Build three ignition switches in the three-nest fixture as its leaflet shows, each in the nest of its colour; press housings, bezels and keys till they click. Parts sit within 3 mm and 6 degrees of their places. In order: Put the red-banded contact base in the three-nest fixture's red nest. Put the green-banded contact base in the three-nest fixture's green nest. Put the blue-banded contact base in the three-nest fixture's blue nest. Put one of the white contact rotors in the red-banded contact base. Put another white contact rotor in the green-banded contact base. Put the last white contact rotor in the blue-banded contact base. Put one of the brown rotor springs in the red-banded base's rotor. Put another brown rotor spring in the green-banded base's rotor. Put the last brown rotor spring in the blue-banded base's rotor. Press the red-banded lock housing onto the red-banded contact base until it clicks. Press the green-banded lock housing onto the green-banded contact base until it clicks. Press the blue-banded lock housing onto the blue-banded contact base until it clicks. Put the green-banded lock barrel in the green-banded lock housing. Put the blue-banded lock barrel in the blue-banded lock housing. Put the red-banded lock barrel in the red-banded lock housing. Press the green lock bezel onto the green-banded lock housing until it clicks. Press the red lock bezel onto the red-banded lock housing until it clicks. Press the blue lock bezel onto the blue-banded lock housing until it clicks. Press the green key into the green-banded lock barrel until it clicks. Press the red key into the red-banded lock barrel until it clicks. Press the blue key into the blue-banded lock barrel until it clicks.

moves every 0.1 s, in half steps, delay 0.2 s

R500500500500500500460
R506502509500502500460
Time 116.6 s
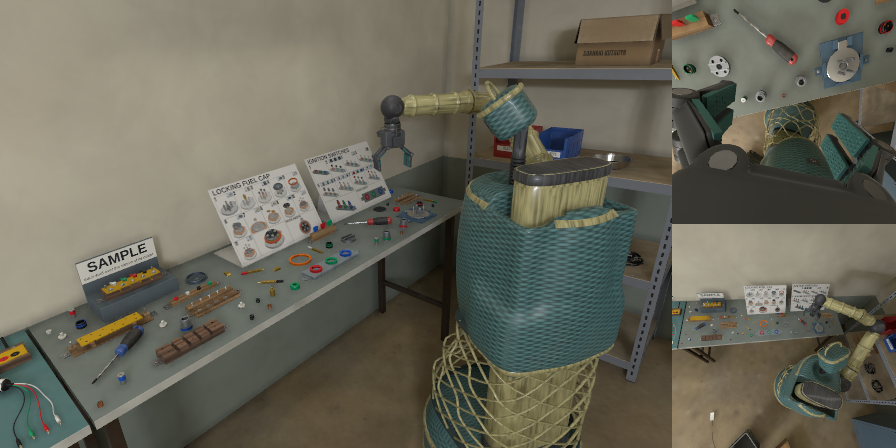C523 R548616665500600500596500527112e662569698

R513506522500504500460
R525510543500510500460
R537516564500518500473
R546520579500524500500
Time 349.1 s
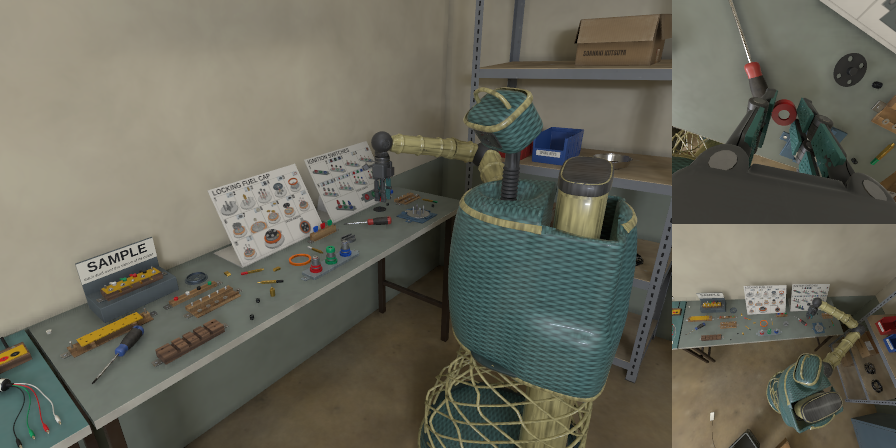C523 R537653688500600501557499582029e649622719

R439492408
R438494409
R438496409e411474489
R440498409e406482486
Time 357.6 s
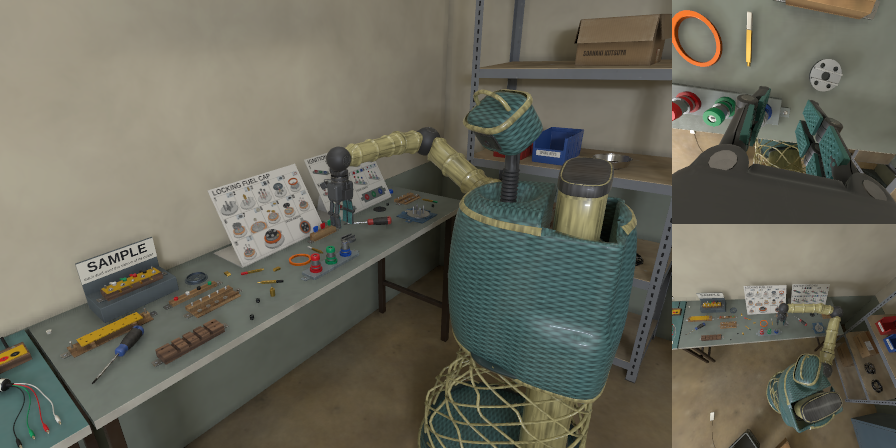C523 R499651631500600501581499559046e592602706

R553498594500524500500
R553498594501524498500e589522528
R553498594501524498500e584526524
R553498594501524498500
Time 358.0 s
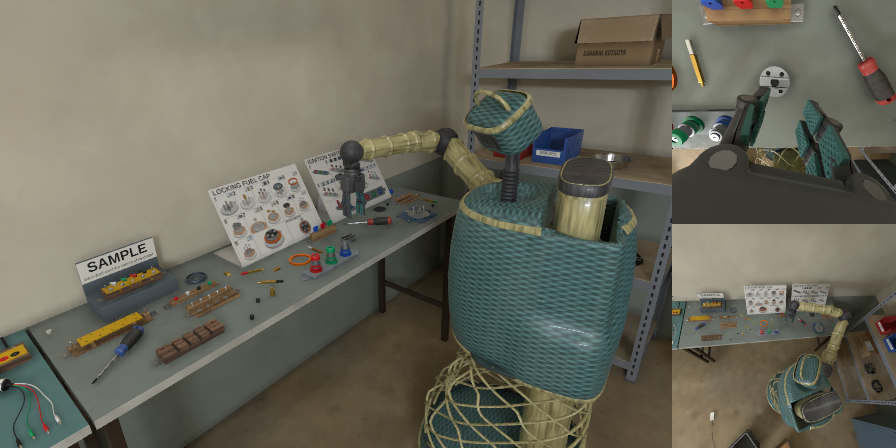C523 R511651652500600500590500544046e613606713

R554498592501524498500
R552498591501524498500
R551498592501526498500
R553498594501526498500e574530507
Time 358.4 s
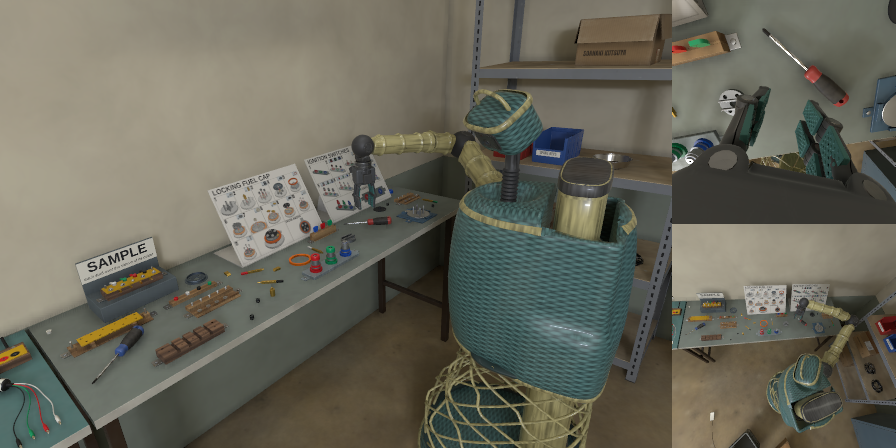C523 R521651671500600500596500528046e627610716

R553498594502524501500
R551498592503524500500
R553498594501526498500
R551498592501526498500
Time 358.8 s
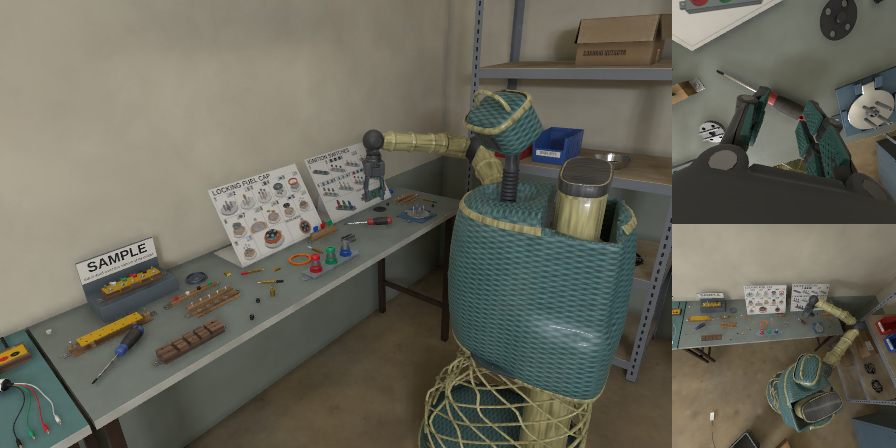C523 R533651692500600500600500509046e645616718

R553498594503526500500
R553498594503524500500
R551496592503524500500
R551496592500524500500e541524495
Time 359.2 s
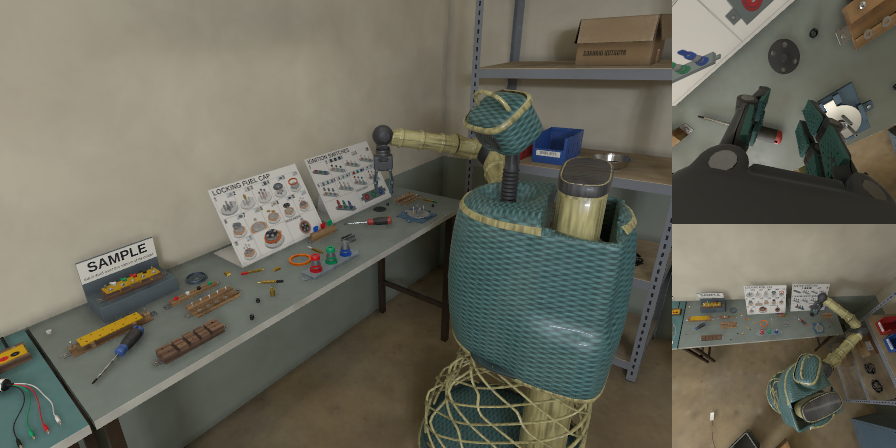C523 R546651715500600500599500487046e662622717

R551498592500522500500e535526496
R551500592503522500500
R547496594503522500500
R546496593503520500500
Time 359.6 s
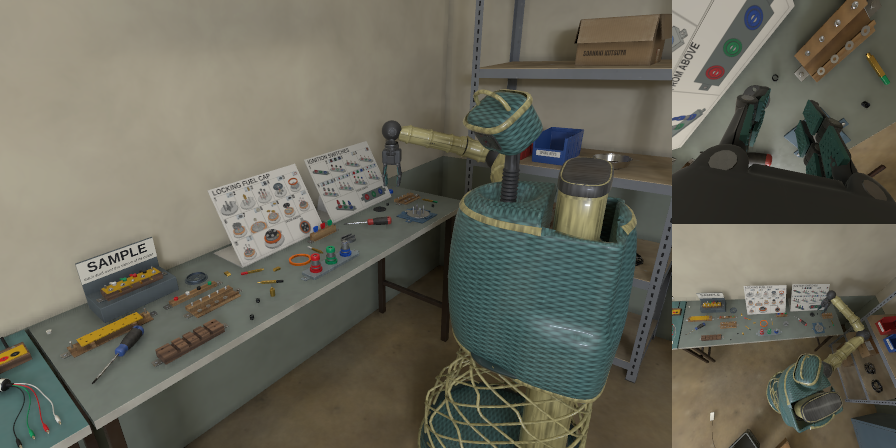C523 R556650733500600499596500472046e669626717

R542496598503520500500
R536496599503520500500
R523498601503518500500
R507500602503516500500
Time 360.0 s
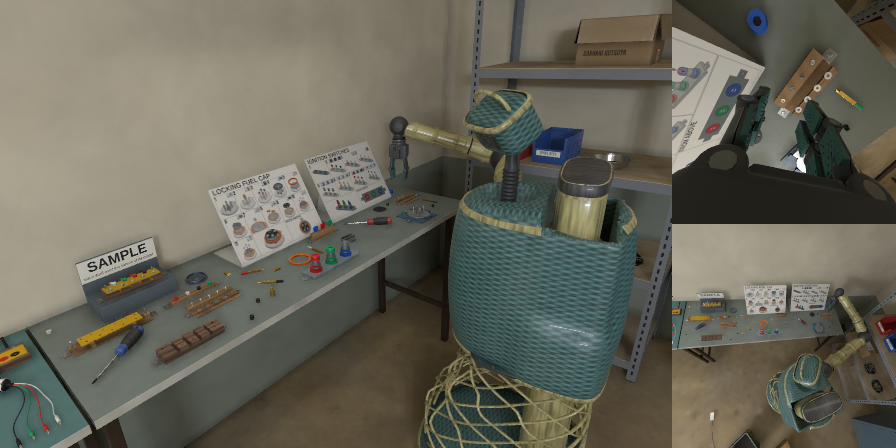C523 R567650755500600500590500457046e674628716

R475506591504516498500
R449518576504514498500
R448540551503512500500e438498514
R462556524503510500500
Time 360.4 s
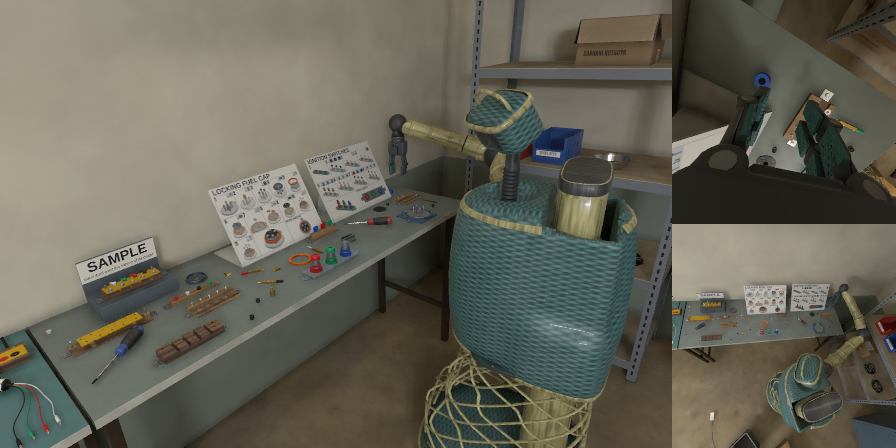C523 R566652777500600499584499445046e667625717

R478552509504506501500
R490540500504504501500
R497528498
R498516499
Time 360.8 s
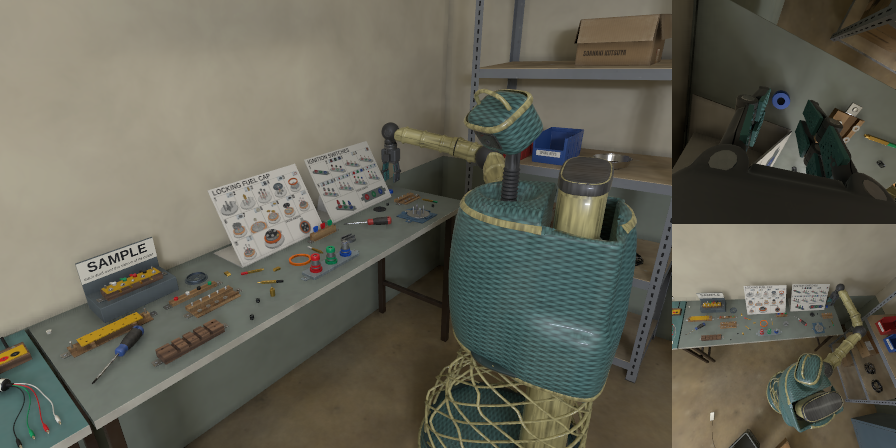C523 R560663783501600500580499440046e658626719

R498508499
hold
hold
hold
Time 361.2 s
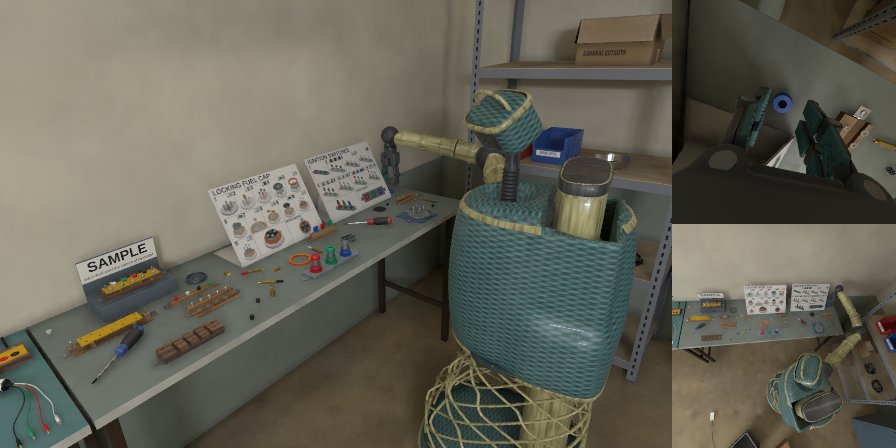C523 R559666783501600501580500440046e659627719

R498506499
R496516499
R496526499
R498532499499500502500
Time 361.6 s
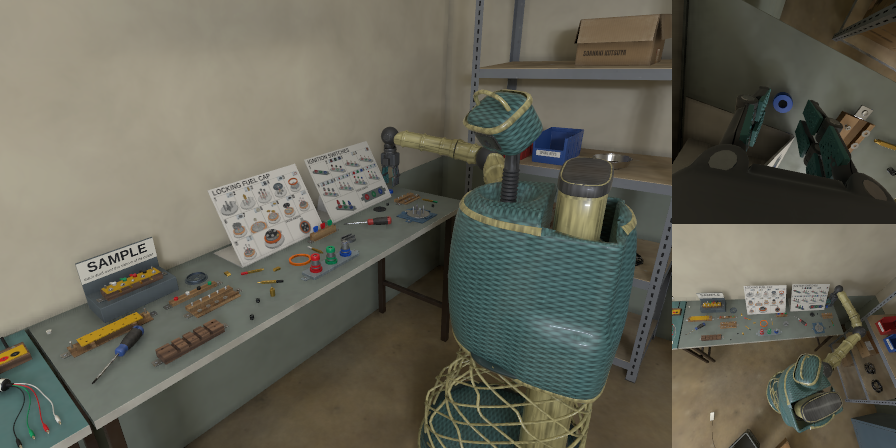C523 R559668783501600501580500440046e659628719

R501530498
R500524497
R498516496
R500510497
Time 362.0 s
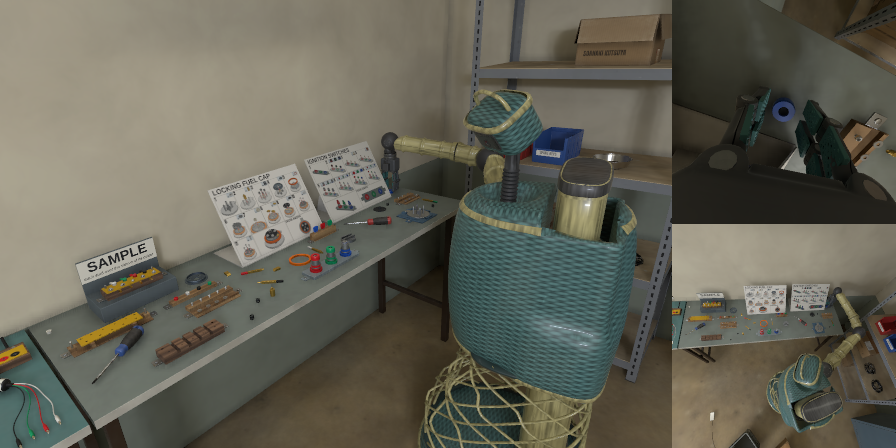C523 R559675783500600500580500440046e659629719

R500504497
hold
hold
hold
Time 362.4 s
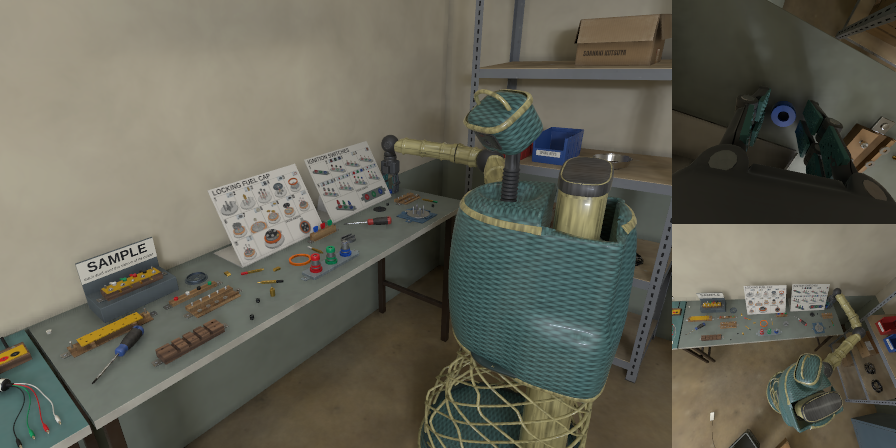C523 R559677783500600500580500440046e660630719

hold
hold
R498496496
hold
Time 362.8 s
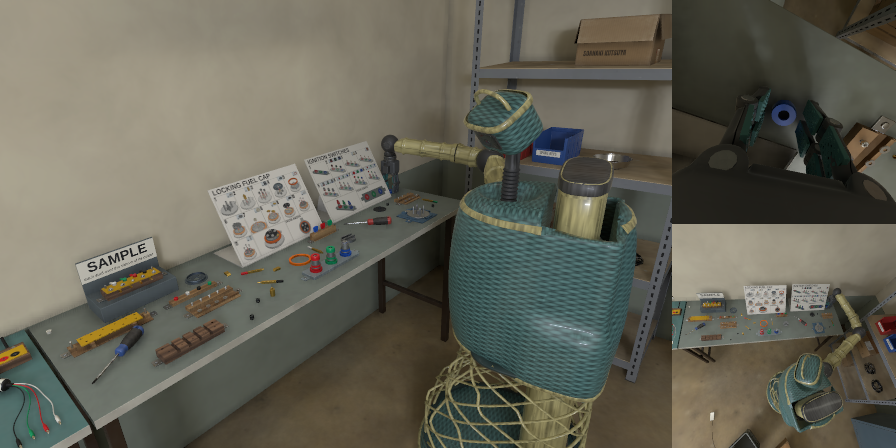C523 R559676783500600500580500440046e660630719

hold
R501500498
hold
hold
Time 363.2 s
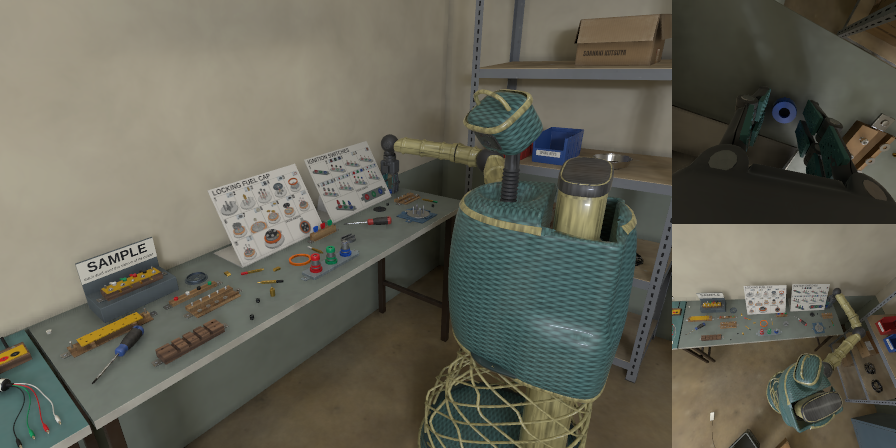C523 R558676782500600500580500440046e660630719

R500502500
R500502500
hold
hold
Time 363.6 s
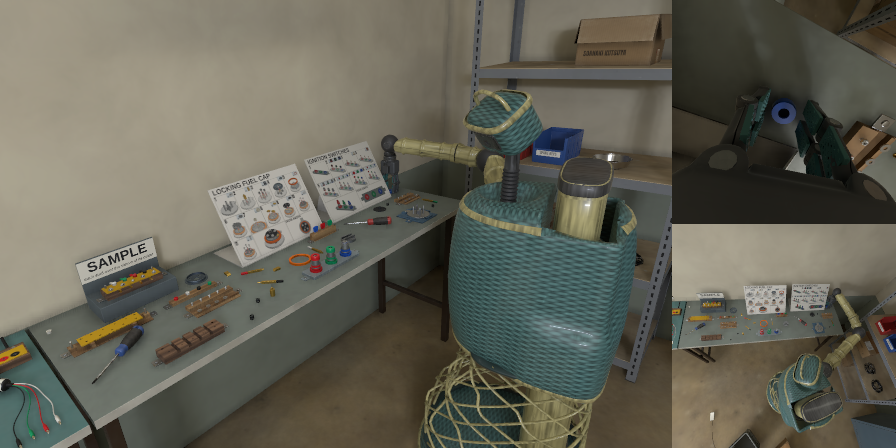C523 R559677782500600500580500440046e660630719

hold
R500498497500500500472
hold
hold
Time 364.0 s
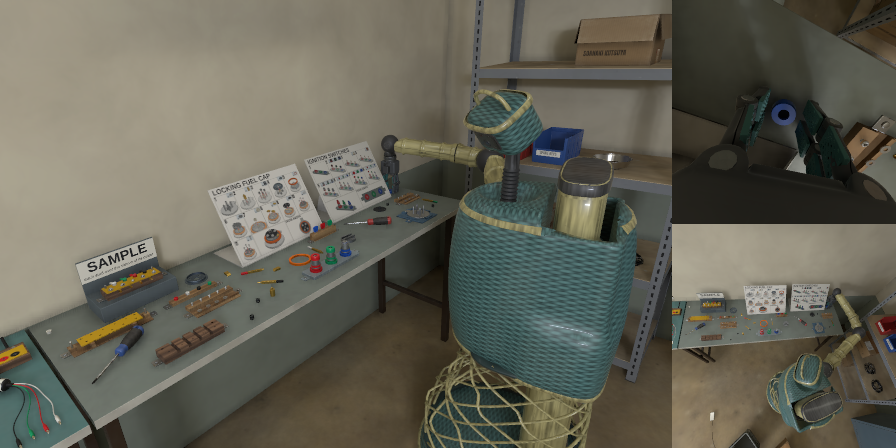C523 R559677782500600500580500440045e660630719

hold
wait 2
R498498499
hold
hold
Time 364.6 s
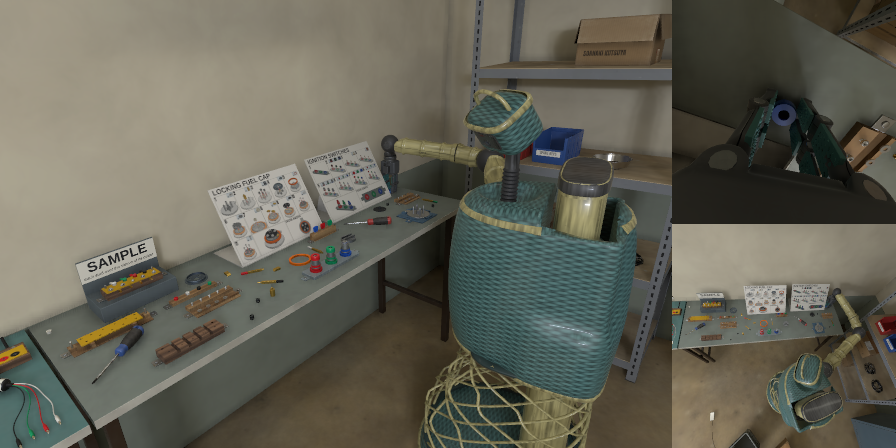C523 R559676782500600500580500440029e660630719

hold
hold
hold
hold
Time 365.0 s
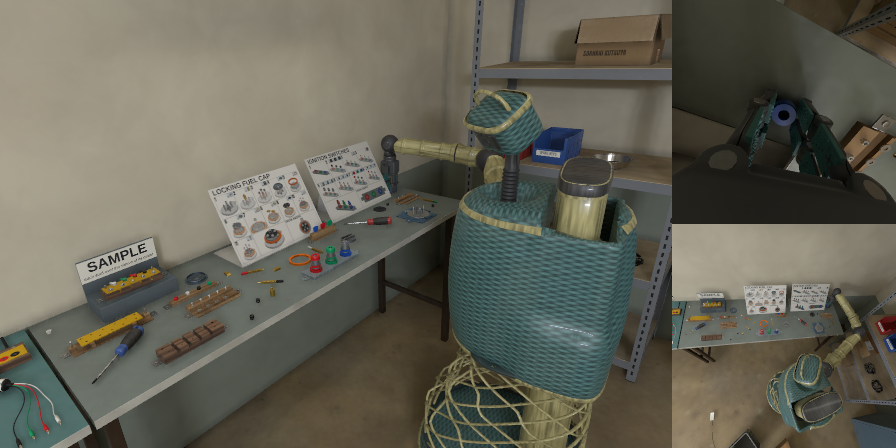C523 R558676782500600500580500440029e660630719

R503500500
hold
hold
R498498499
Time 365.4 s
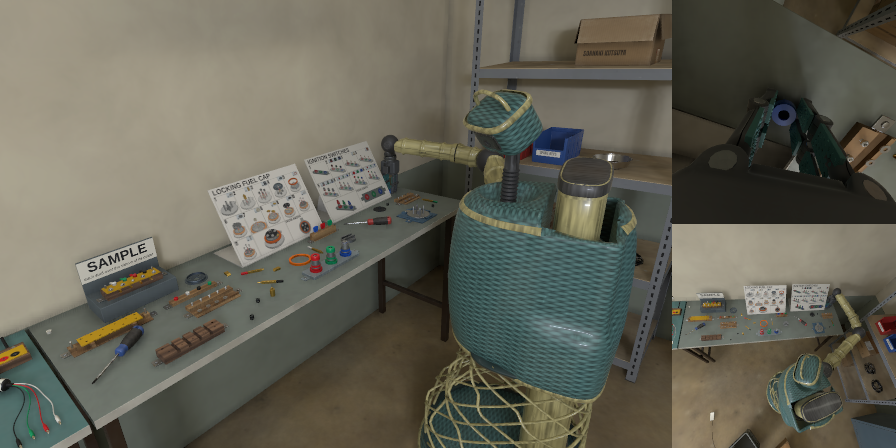C523 R559677782500600500580500440029e660630719

R498494499
R500480497
R502460497
R504434495
R506412489
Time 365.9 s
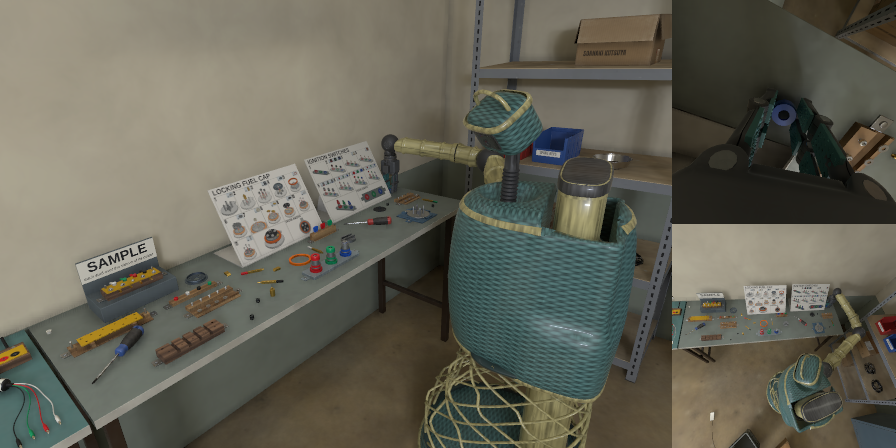C523 R559674783500600500580500440029e660629719

R519406474
R532412459
R540442435
R540474412
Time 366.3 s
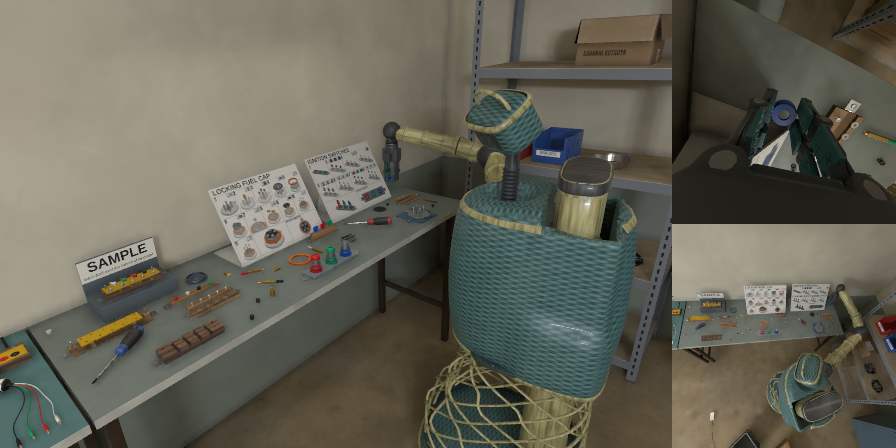C523 R561658780500600500580501440029e661625718

R518496401e549528491
R491502397
R474504394
R465502395
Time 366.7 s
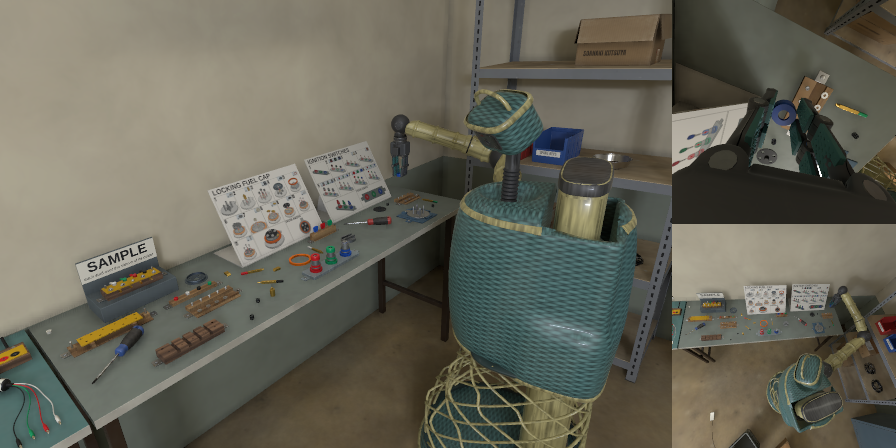C523 R568650763499600502580502440029e673628716

R459502398496500499500
R456504398
R455504400
R454502401
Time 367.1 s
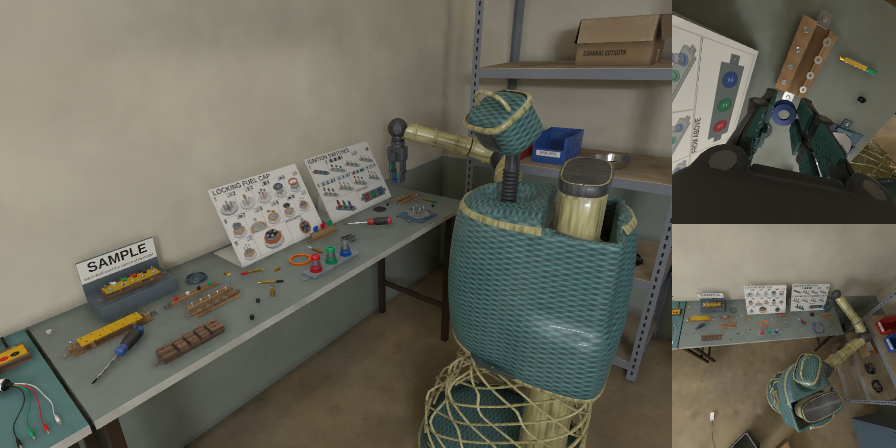C523 R560650737500600501580500440029e672627716

R449500400e462484507
R449500398e457484508
R450502399e452482507
R451502402
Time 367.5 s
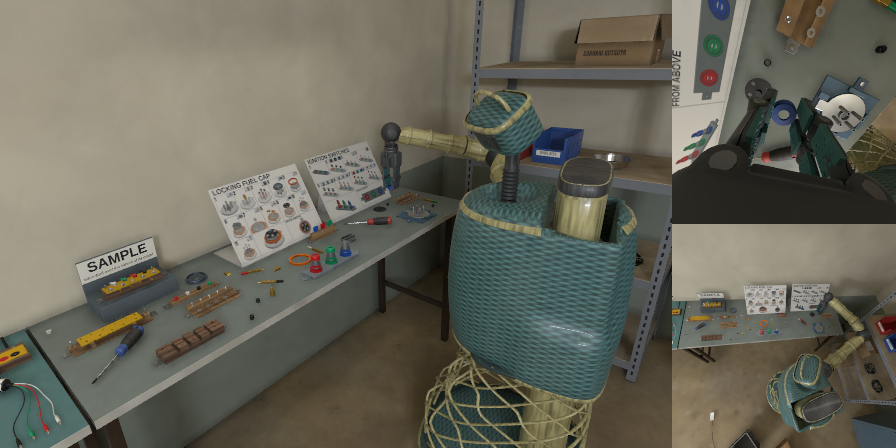C523 R550650716500600501580500440029e664623717

R449502400
R449500398
R449500398
R449502400
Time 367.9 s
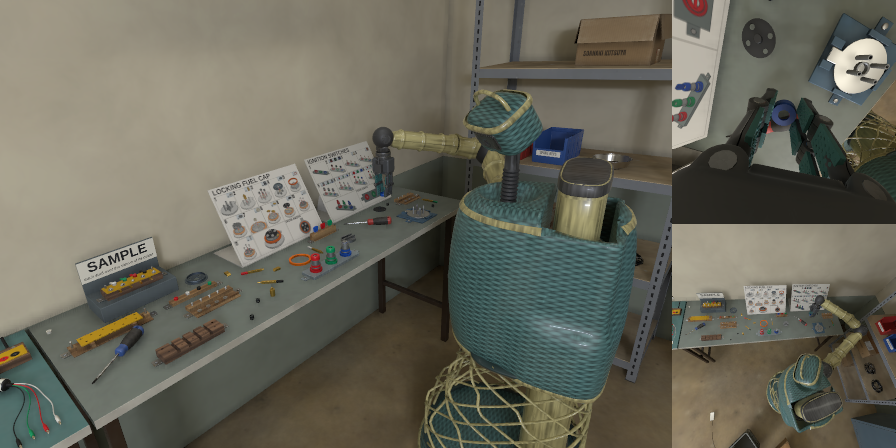C523 R541651697500600501580500440029e655619718

R450502399e425474497
R450500399e422474495
R450502399e416472490
R449502400
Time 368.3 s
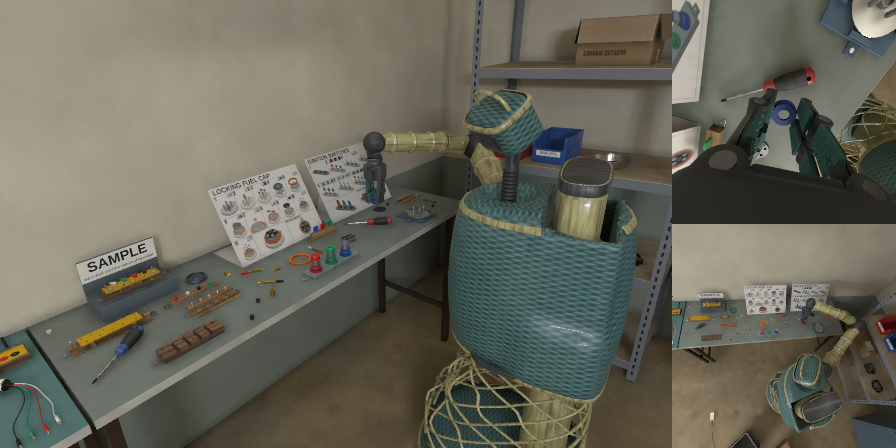C523 R529651672500600501580500440029e635610717

R449502400
R450502399
R450502399
R449502400e405476470
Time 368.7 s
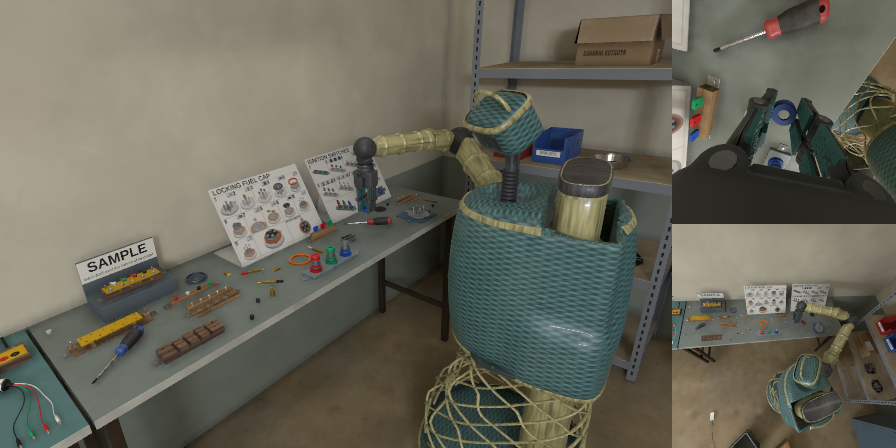C523 R518651651500600501580500440029e616602712

R451506402
R452510403
R456514411
R463520423
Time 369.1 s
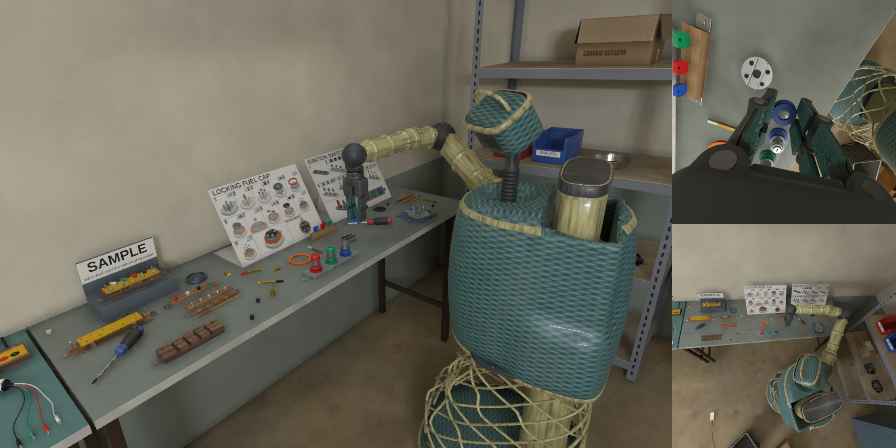C523 R507651629500600501580500440029e596596705

R473524445
R482524467e465510487
R492520484e481514496
R496516495
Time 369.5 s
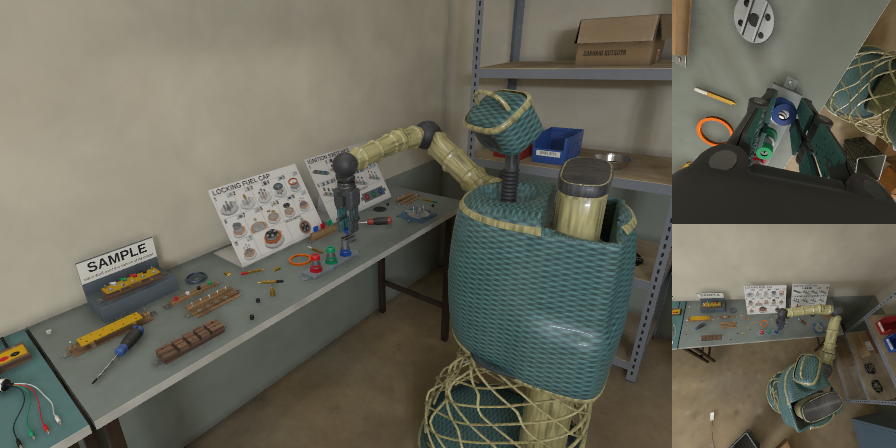C523 R500656615500600501580500440029e584594699

hold
R501502498
hold
R500500500
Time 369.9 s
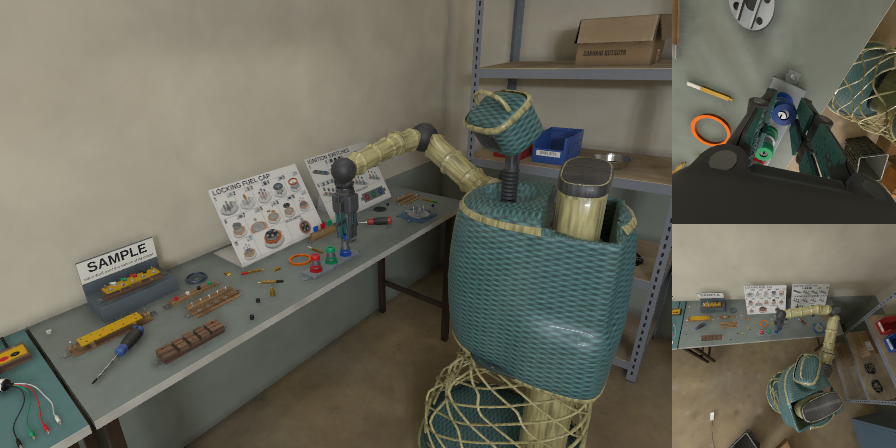C523 R500658613500600500580500440029e583596699

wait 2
R498500499
R495502494
R493502490
R492502491
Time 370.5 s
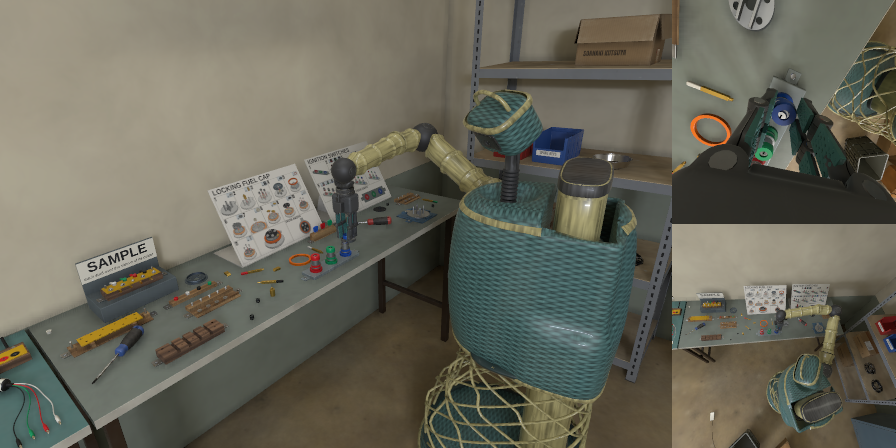C523 R499658613500600500580500440029e582596699

R493502492
R495504494
R495506494
R496506495
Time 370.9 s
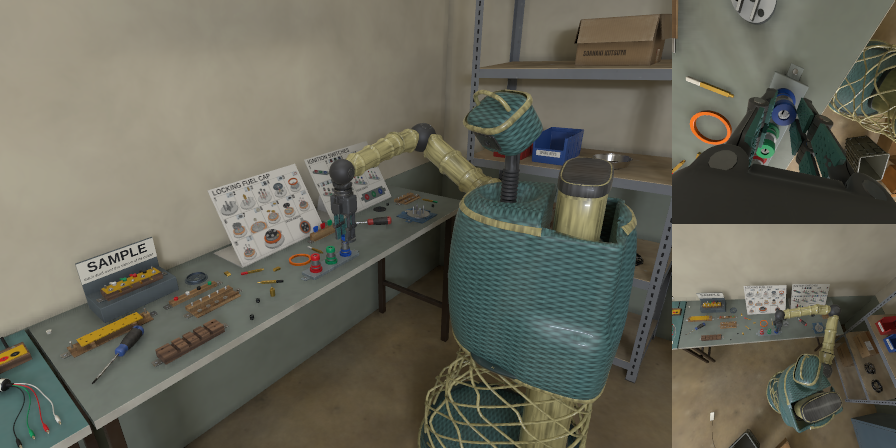C523 R498659611500600500580500440029e580596697

R498508496
R500510500
R500510500
R500510500
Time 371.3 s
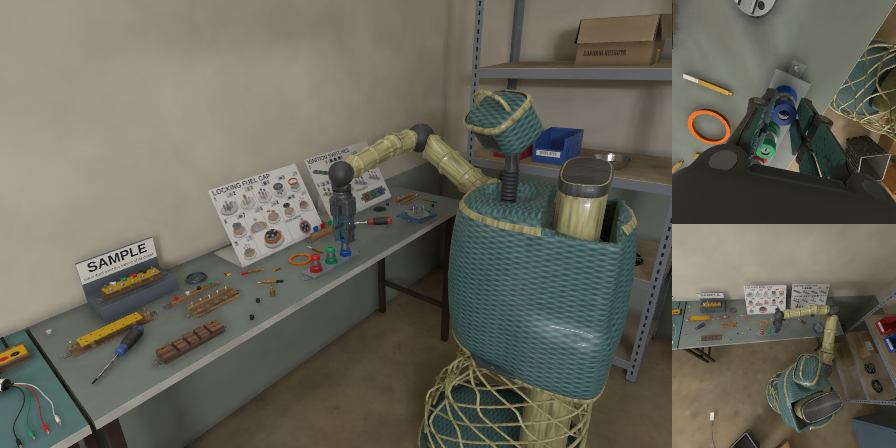C523 R497661610500600500580500440029e579596697

R500510500
R500510500
R500514500
R500518500
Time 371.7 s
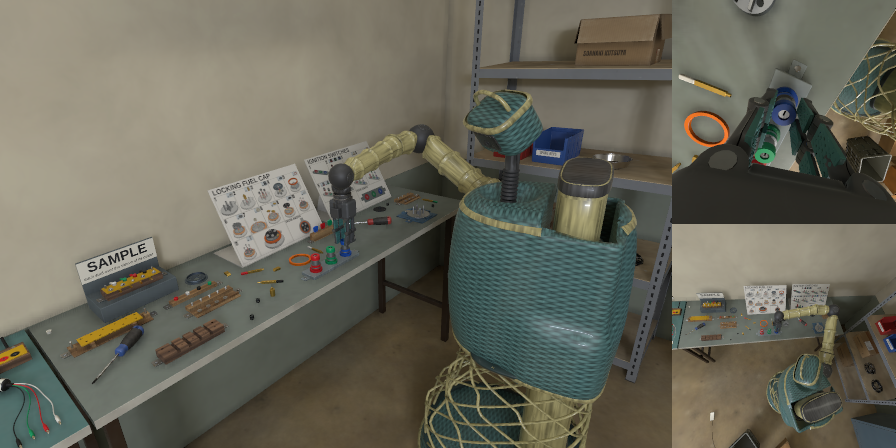C523 R497662611500600500580500440029e579597697

R500522500
R500524500
R500500500
hold
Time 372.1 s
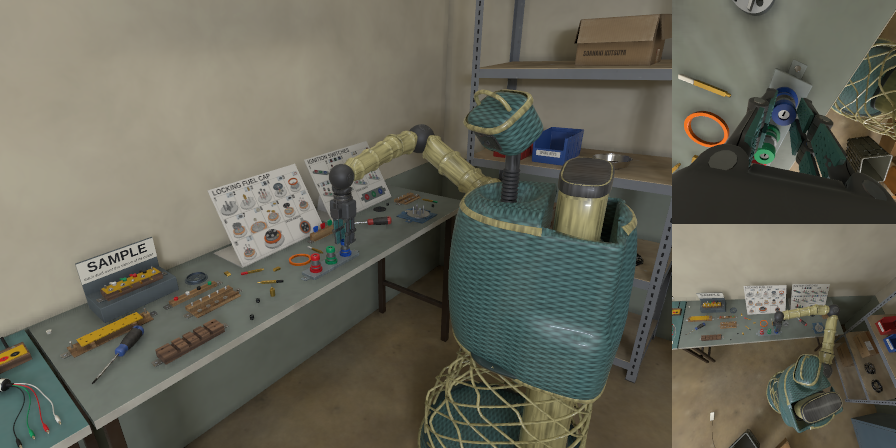C523 R497663611499600500580501440029e579597697

hold
hold
hold
hold
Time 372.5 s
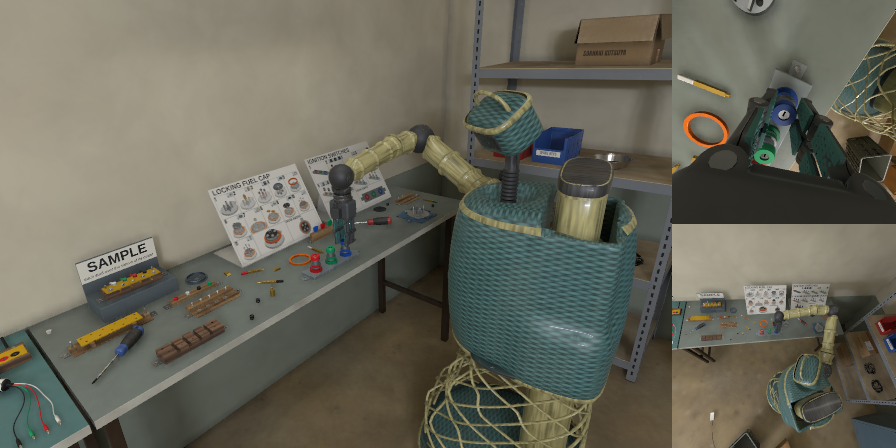C523 R497663611500600500580500440029e579597697

R500500500500500500513
hold
hold
hold
hold
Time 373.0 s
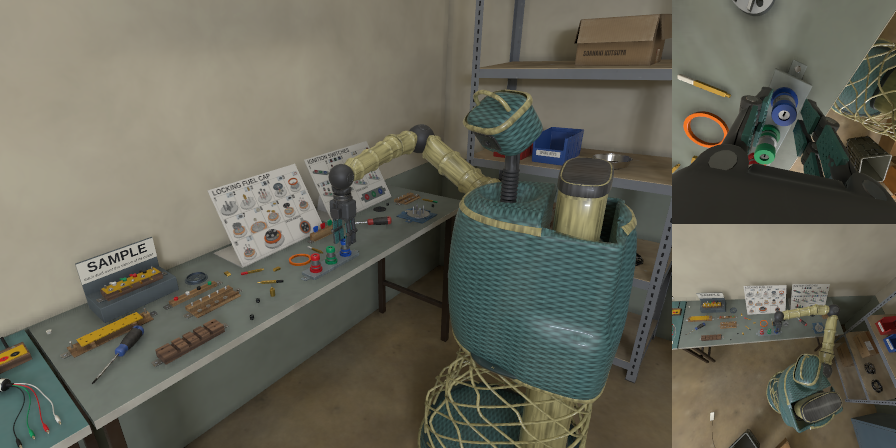C523 R497663611500600500580500440042e579597697

hold
R500482500
R497464508
R492462538501502498500
R487470575
